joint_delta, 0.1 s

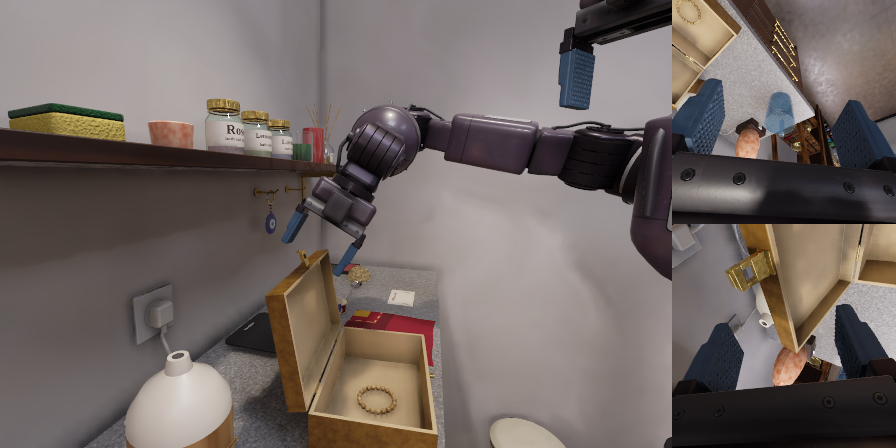R joints 85 76 -87 107 67 -68 4, 632 -342 275, 48 -19 -86, -66 56 -50, 80. L joints 107 37 -65 99 -67 100 -92, 457 -41 470, 0 0 -100, 0 100 0, 94. Torso joints 329. Camera 829 89 390, -47 -87 -15, -88 47 1

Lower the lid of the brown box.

R498499499498498503499500
